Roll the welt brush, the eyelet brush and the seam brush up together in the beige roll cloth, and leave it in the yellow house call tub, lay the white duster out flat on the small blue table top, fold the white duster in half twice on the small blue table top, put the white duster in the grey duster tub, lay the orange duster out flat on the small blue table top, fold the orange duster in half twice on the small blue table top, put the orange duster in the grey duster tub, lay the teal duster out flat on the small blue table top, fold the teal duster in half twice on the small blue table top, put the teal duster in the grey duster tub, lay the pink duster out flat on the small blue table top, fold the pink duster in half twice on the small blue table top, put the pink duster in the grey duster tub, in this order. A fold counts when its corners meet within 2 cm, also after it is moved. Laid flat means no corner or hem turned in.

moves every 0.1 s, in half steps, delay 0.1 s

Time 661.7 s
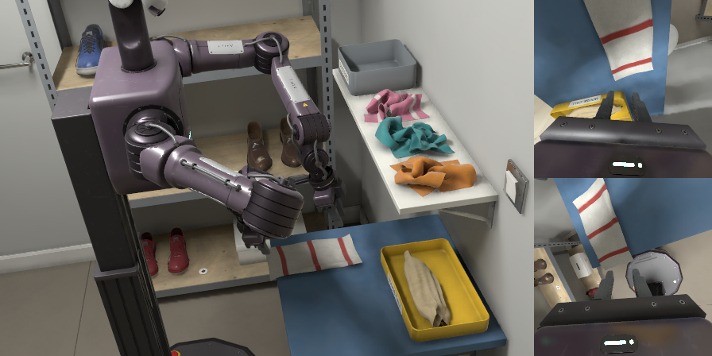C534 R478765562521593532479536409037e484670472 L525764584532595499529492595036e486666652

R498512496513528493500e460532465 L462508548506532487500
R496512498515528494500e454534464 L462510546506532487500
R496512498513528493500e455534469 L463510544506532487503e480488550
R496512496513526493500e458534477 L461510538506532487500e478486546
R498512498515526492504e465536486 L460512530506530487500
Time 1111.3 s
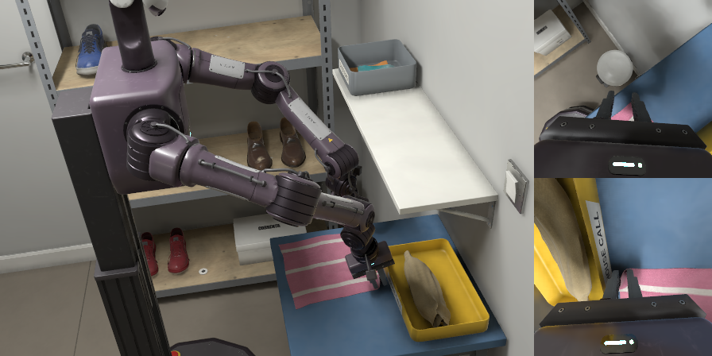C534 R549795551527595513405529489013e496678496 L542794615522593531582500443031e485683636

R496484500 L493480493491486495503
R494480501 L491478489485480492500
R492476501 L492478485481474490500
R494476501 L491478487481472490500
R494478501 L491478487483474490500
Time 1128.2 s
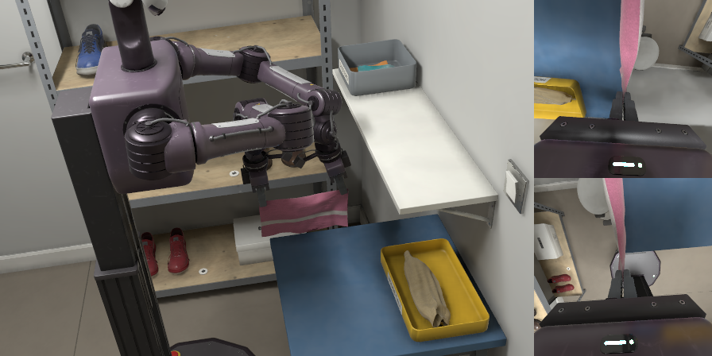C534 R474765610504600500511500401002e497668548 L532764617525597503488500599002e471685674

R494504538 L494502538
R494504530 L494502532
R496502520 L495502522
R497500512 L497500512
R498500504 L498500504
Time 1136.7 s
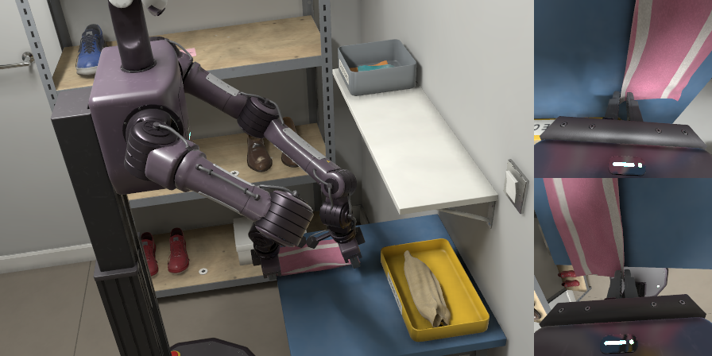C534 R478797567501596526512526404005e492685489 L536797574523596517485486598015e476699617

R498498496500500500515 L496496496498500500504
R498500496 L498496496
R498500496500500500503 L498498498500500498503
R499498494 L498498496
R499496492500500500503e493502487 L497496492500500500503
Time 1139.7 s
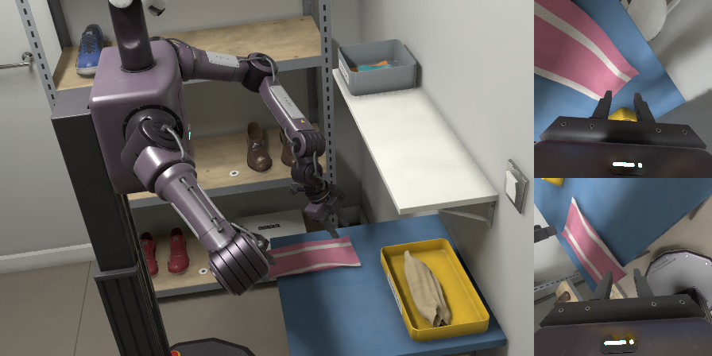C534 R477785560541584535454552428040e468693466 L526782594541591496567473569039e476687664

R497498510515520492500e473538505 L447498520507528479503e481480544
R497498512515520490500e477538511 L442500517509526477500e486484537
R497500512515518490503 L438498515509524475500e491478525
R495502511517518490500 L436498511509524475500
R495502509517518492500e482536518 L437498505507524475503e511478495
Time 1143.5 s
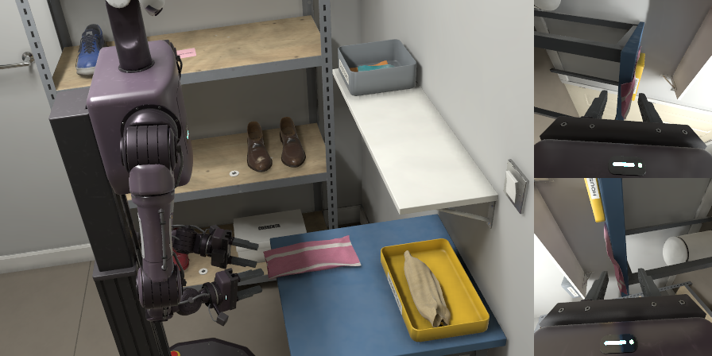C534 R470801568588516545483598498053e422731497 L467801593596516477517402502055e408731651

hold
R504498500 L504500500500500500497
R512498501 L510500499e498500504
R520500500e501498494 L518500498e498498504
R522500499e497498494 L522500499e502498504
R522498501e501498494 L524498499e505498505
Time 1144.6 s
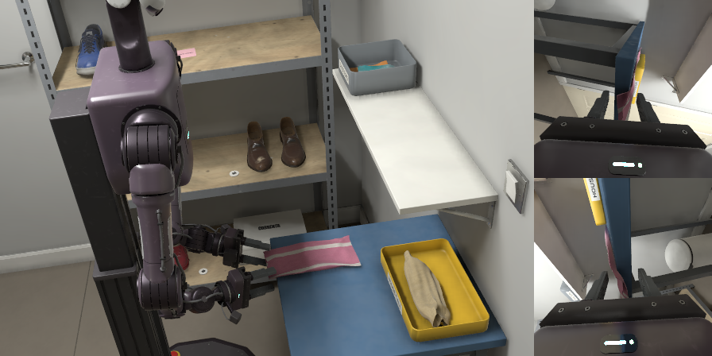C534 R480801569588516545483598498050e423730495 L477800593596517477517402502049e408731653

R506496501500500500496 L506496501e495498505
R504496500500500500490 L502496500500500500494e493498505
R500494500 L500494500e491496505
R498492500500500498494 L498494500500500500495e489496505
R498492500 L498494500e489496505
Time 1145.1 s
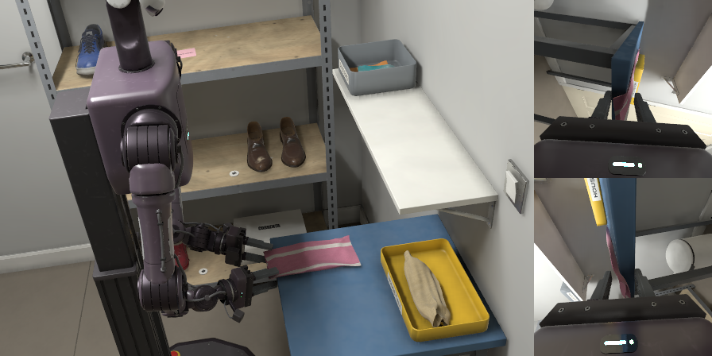C534 R481799569588516545483599498035e424730494 L478799593596517477518402502035e406730654

R498492500500500500494 L496494500500500500494e491498505
L496494500e494498503
R498496500500500500494 L498496500500500500493
R496496500 L498496500
R496498500500500500493 L496498500500500500494
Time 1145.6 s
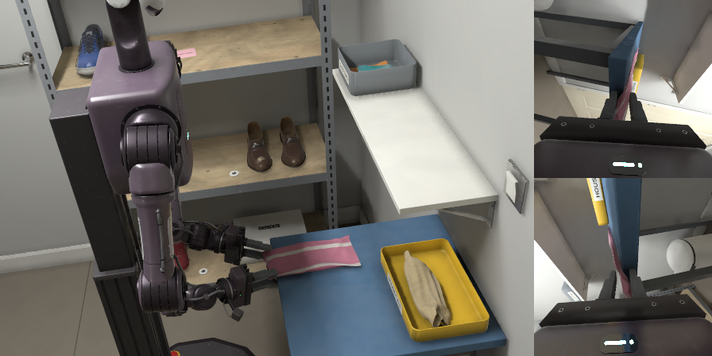C534 R480798569588516545483599498023e424729493 L477798593596517477518402502022e404730655

R494500499 L494498499
R494498499500500500494 L494498499500500500495
hold
R498500500
hold
hold
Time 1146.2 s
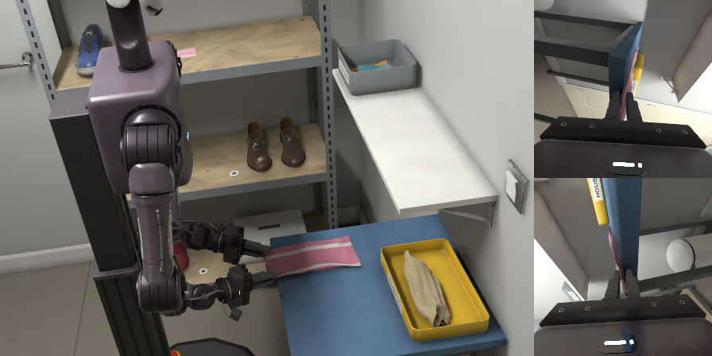C534 R479798569588516545483598498010e424729493 L477798593596517477518402502011e404730655

R498500500500500500497 L498500500498500498497
hold
L498500500500500500500
L498500500502500500497
hold
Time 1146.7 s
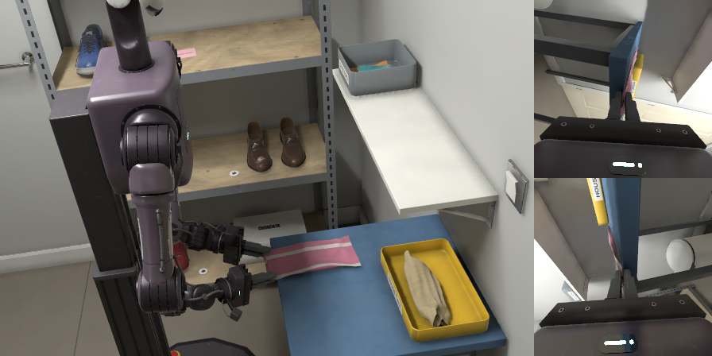C534 R479798569588516545483598498004e424729493 L477798593596516477517401502003e404730655

L498500500500500500505
R498500500500500498495 L498500500500500502495
hold
hold
hold
hold
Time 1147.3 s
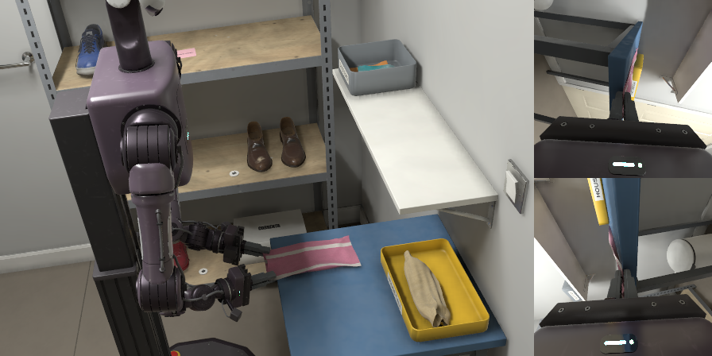C534 R479798569588516545483599498003e423729493 L476798593596517477517402502003e404730655

hold
hold
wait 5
R502496500500500504500 L500498500500500502500
R504492500499500508500 L504494500499500506500
R508488501499500512500 L508490503499500512500
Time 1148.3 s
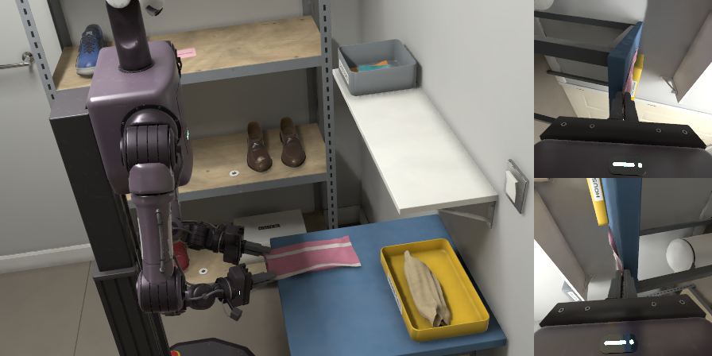C534 R480798569588519544481598498003e424729491 L477797593596519477519402502003e404729657

R512482503498500516500 L512482503498500516500
R516476502498500518500 L516478502496502520500
R522472505500500520500 L518476502495502522500
R524474505497498524500 L520476504497500522500
R520476504497498524500 L520476504497500522500
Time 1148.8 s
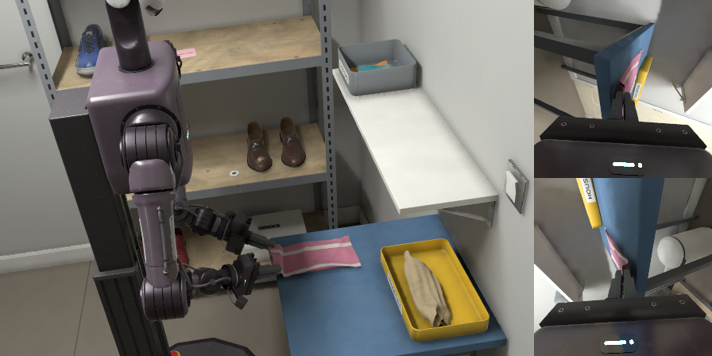C534 R484792570582536544462592495003e430723480 L481792594590536476538407505003e407724669

R518478502497500522500 L518478502497500522500
R518480502497500522500 L518480502497500522500
R522478503497500524500 L522480505497502522500
R524478505497500524500 L526478505497502524500
R528480505497498524500 L526478503495500524500
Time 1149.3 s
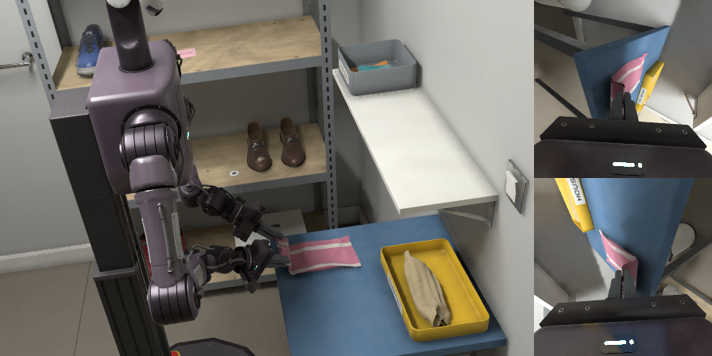C534 R491786571572554543443582493003e436717473 L488786595581554475557418506003e412718678

R528482505499498524500 L528480503497500524500
R528484503499500524500 L530484504497500524500
R530488504497500524500 L528488505497500524500
R532492504497500522500 L528492505497500524500e530482518
R530494506497500522500 L530496506497500522500e533484514
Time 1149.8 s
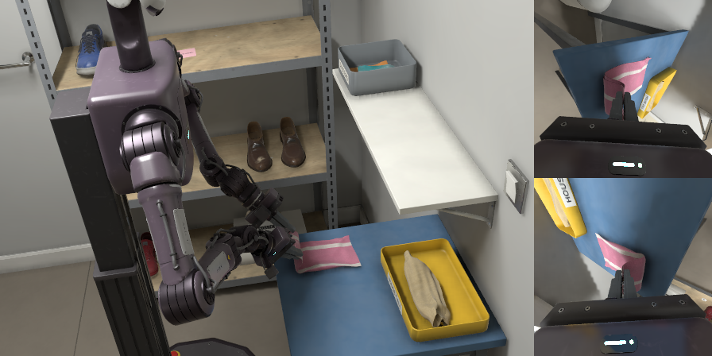C534 R500782572559569542426567492003e444712469 L496782596567570473574433509003e418713684

R532496506497498524500 L532496504497502522500e530490506
R534498504497498524500 L532498504497502524500
R532498504497500524500 L532498506497500524500
R530498506495500522500 L530498506497500522500
R530502506495498522500 L528500505497500522500
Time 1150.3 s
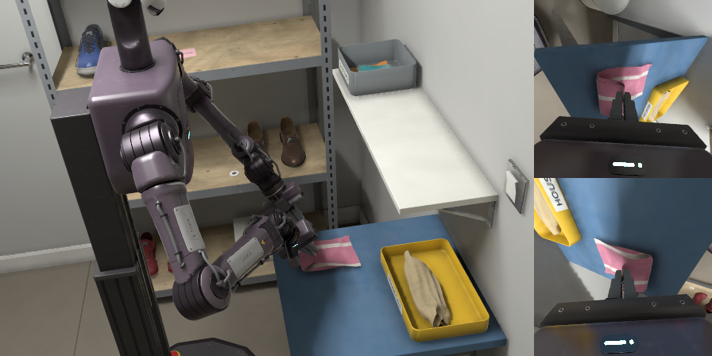C534 R509782573543581540414550490003e451713472 L506782598551581471586450510003e426713683

R530504504498498520500 L528502503497500522500
R528506503498500520500 L528506505498502520500
R526510503498500520500 L526510503498502520500
R528512503498500520500 L526514503498500520500
R528512503498500518500 L526514503498500518500
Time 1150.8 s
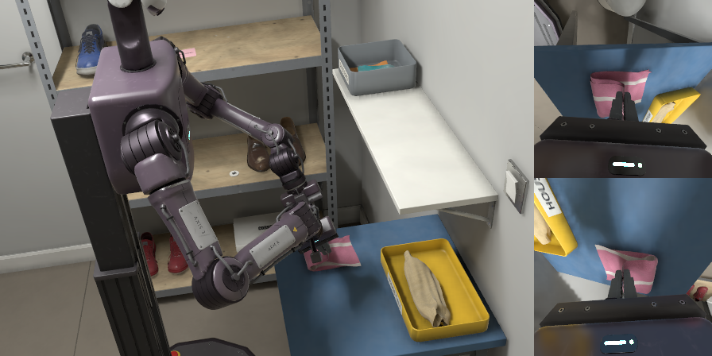C534 R518784574526589538406533489003e459716482 L514784599535589469594467511003e436716675

R526514505498500516500 L524514505500500516500
R524516503496500516500 L522514505500500516500
R520512502496500514500 L522514503498500514500
R520512502499500512500 L520512502499500512500
R520514502499500512500 L516514502499500512500
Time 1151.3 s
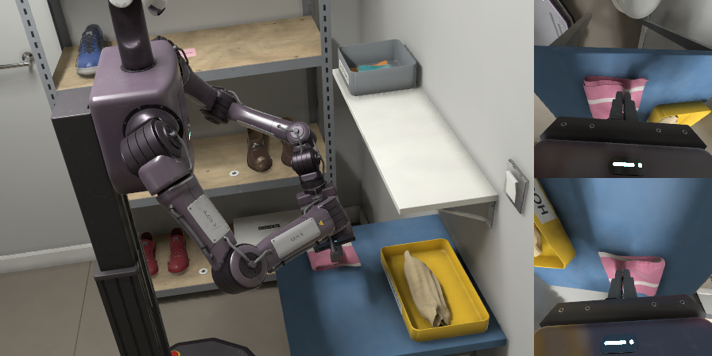C534 R525789575514592536402519488003e468717492 L521788600522592468597481512003e446717668

R518516502499500512500 L518516502499500510500
R518516502499500510500 L518516502499500510500
R518516502499500508500 L516516502499500510500
R516516502499500508500 L514516504499500508500
R512514501499500508500 L510514503499500506500
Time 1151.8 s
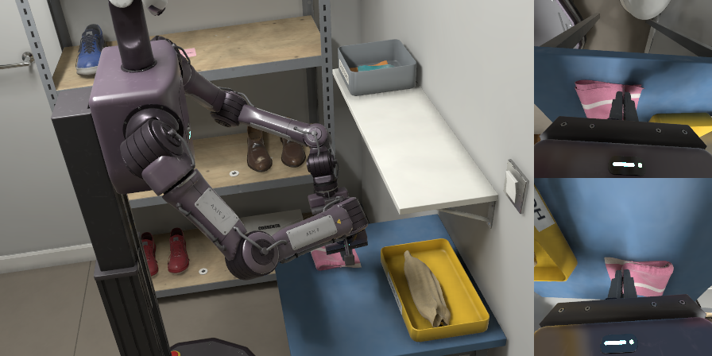C534 R531794576505593535401509488003e474715500 L526793601513593467599491512003e453716662

R508508501 L508508501502500504500
R504504500498500502500 L502508500502500504500
L500506500
R498500500
hold
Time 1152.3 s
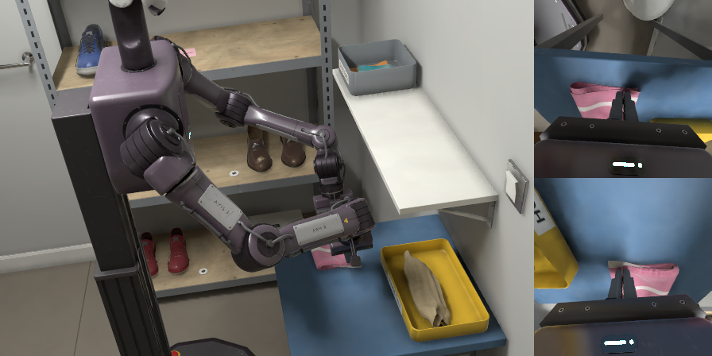C534 R532795576502594534401507488003e476714503 L528795601510594467599493512003e456715659

hold
hold
L498498500
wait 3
L498498500
hold
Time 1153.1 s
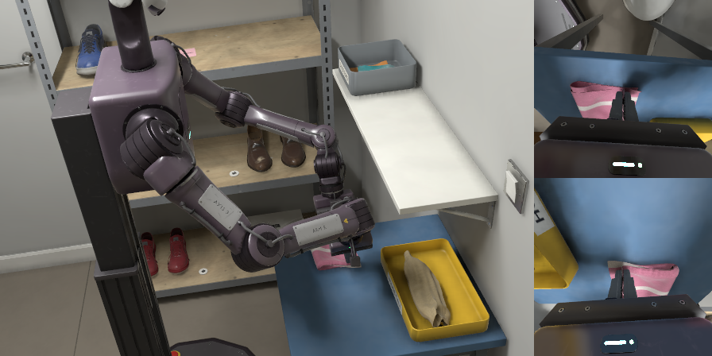C534 R532795577502594534401507488003e476714503 L528794601510594467599493512003e456715659

hold
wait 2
R498498500502500500510 L498502500500500500510
R500498500502500500505 L498506502500500500505
R500500498500500500507 L498506502500500500507
R502500500
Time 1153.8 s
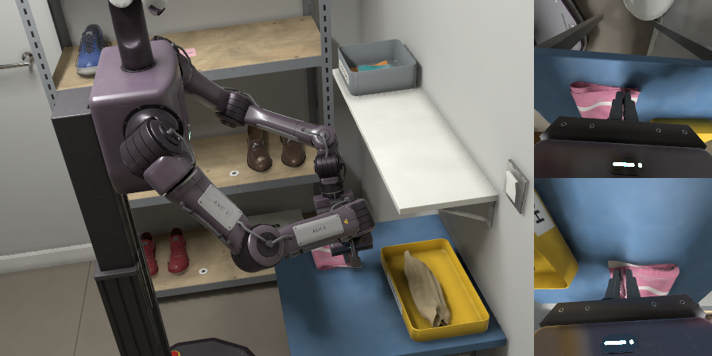C534 R532795576502594535401507488013e476714503 L528795601510594467599493512003e456715659

R502498500 L500504502500500500511
R502498500 L502502500
R502498498500500500509 L502500500500500498504
R502498500 L502498500
R504498500 L504498500
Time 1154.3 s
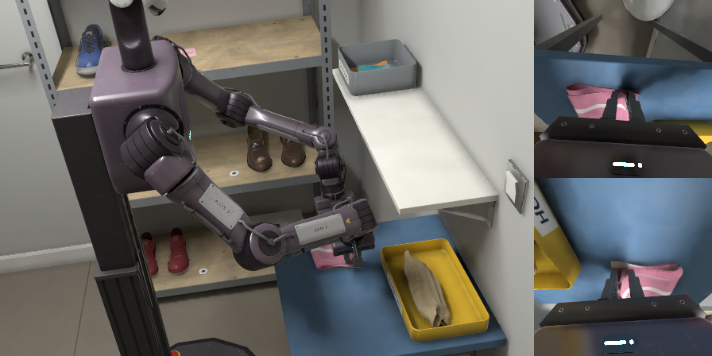C534 R534795576502594535401507488018e477714504 L529796602511594467599493512018e457715659

R506500501 L506498501
R508498501 L508496501
R510496501500500498500 L510496499
R510494501 L512496501500500498503
R508494501 L510494501
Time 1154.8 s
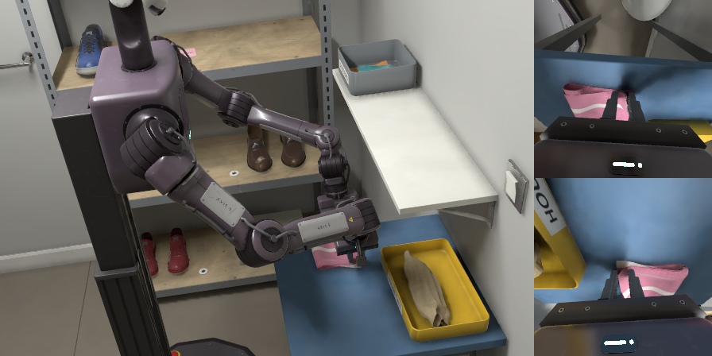C534 R537795577503594535401507488018e478713506 L532795602511594467599492512018e459714658

R506494501500500498500 L506492501500500498500
R502492500500500496500 L502492500500500496500
R500488498500500496500 L502488504501500494497
R500480498501500494500 L500480504501500494500
R500476498501500492500 L500476504501500492500
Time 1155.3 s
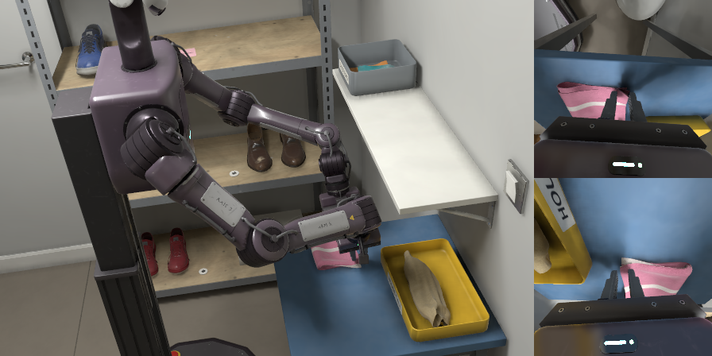C534 R538792577506593535401511488018e478713504 L534792602515593467599489512021e458714660

R500474496501500492500 L499474506501500492500
R500474498501500492500 L499476506501500492500
R500480498501500494500 L500480504501500494500
R498488500500500496500 L498488502
L498494502
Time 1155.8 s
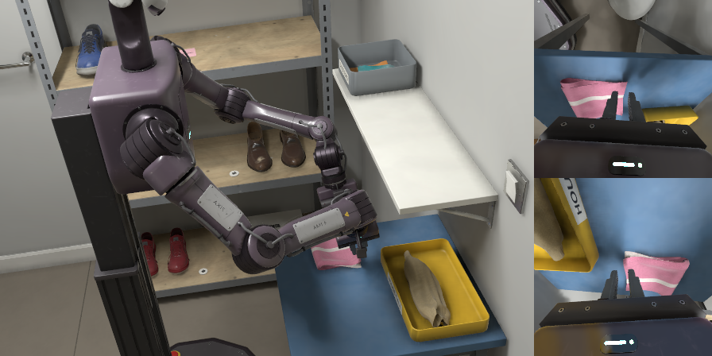C534 R539787577512593536402517488018e476713500 L534787604520593468598483512018e455713663

L498498502500500500503
L498498500
hold
hold
L498498500500500498503
hold
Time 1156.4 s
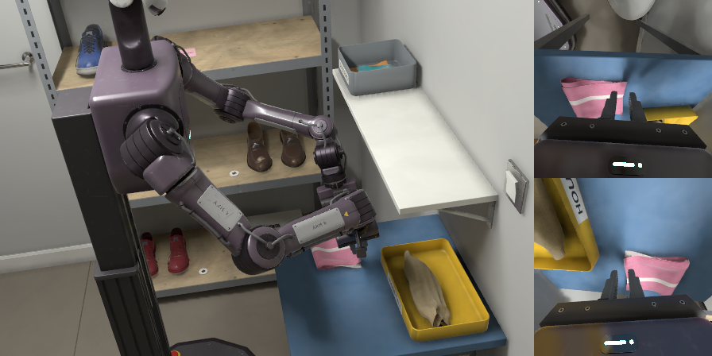C534 R539787577512593536402517488018e476713500 L534787604520593468598483512021e455713664

hold
hold
R498498500500500500508 L498498504498504498500
R496498502500500500514 L497498510497506492505
R491496505500500502500 L494498519496510485500
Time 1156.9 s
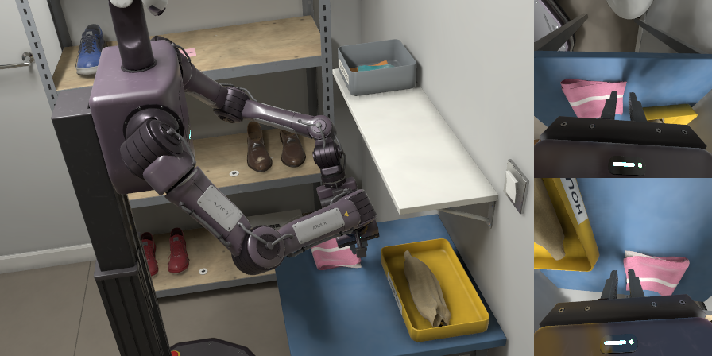C534 R539787577512593536402517488018e476713500 L534787605522592466597480509021e453714665

R487496509498500504519 L491496525494516479507
R487496511 L493496529493518475500
R485496510498502504505 L492496531491518473500
R485496510496502504500 L492496531489520473500
R487496511496500504505 L493496529491520473505
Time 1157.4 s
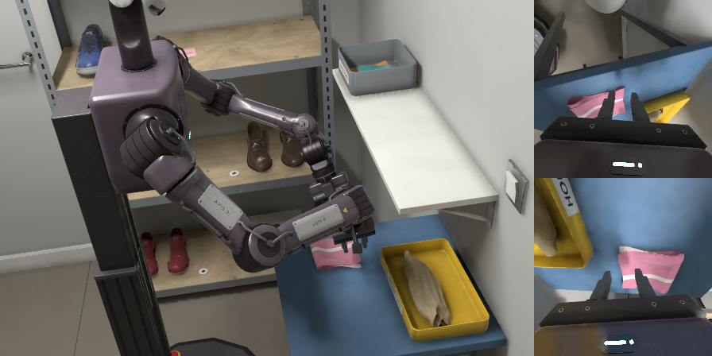C534 R535786579509594533402514489042e477713502 L532786613535582455591458495028e442712677

R485498510 L495494528491520473500
R485498510498500504505 L493494525491520473500
R485498510498500504500 L493494525491520473500
R486496512498500504505 L493494523491520473504
R486498512498500504500 L496496520491520473500
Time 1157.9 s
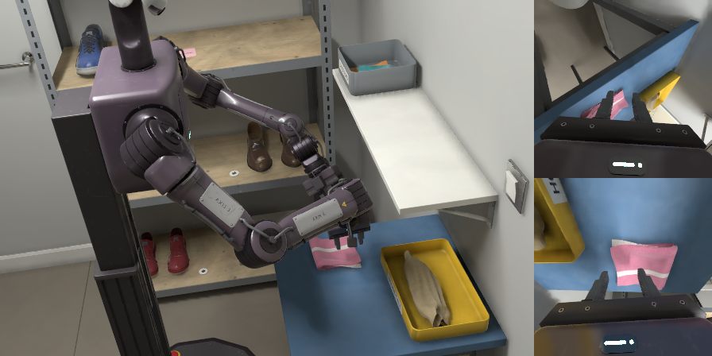C534 R532786583506595531401510488057e478713506 L531785620545567441575436483037e433710684

R484500514498500504504 L496498518491520473500
R484502516 L496504514491520473500
R486500518498500504503 L495510511491520473504
R484502520 L495514507491520473500
R484502520498500504504 L497516508491520473500
